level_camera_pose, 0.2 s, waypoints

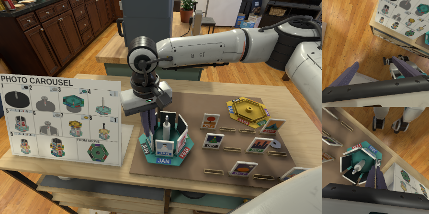R -38 412 315, 0 100 0, -92 0 -39, 5. L -472 173 58, 0 100 0, 90 0 44, 128. Base. Head -26 44. Camera 1348, 0 69 72, 100 0 0
R490603329500600500408500461005 L382543264500600500590500544128 B500500500 E500500

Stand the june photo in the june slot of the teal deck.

R490605329500600500408500461000
